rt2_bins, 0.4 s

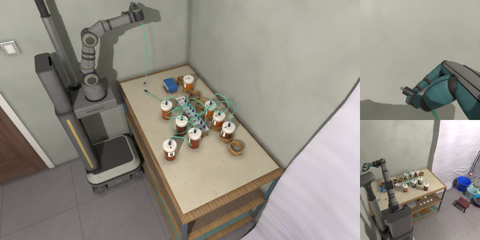R 431 184 583, -18 73 -66, 45 65 61, 4, tips 16 25 105, 14 46 106, 5 38 53. Base. Camera 58 -1353 1187, 30 61 -73, 90 -43 0

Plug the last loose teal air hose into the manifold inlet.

0 128 128 128 128 128 128 255 128 128 128 128 128 128 128 128 128 128 128 128
